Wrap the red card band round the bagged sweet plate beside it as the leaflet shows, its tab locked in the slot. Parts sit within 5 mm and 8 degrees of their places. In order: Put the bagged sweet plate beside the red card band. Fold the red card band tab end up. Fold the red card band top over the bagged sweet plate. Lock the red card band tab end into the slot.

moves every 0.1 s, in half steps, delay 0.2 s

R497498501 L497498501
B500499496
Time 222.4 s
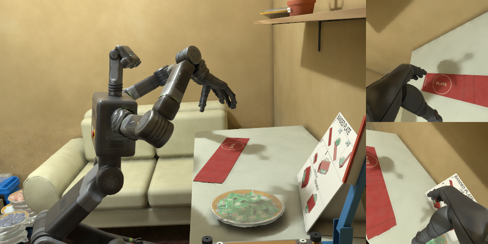C515 R530573580500600500595500533096t515488623i521606624m504606625r487607622l472604602e476574519 L530589675500600500405500467096t515512623i521394624m504394625r487393622l472396602e471559736

B500495486
B500490473
B501485459
R498498496 B501480447
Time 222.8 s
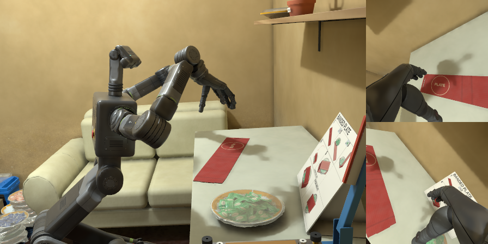C515 R528573574500600500596500529096t515488623i521606624m504606625r487607622l472604602e471574515 L532589669500600500404500471096t515512623i521394624m504394625r487393622l472396602e475559731

B500476438
B500474431
B500473427
B500472425
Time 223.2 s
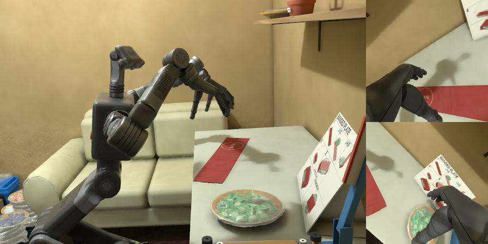C515 R517573544500600500599500511096t515488623i521606624m504606625r487607622l472604602e451574497 L538589637499600500401499489096t515512623i521394624m504394625r487393622l472396602e494559709

B499473426
B499474429
B500476436
B500479445
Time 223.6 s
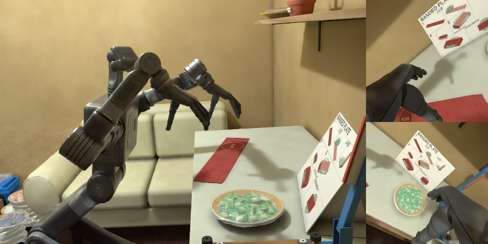C515 R496573511500600500599500489096t515488623i521606624m504606625r487607622l472604602e421574480 L537589597500600500401499511096t515512623i521394624m504394625r487393622l472396602e510559678

B500484455
B500488467
B501493480
hold
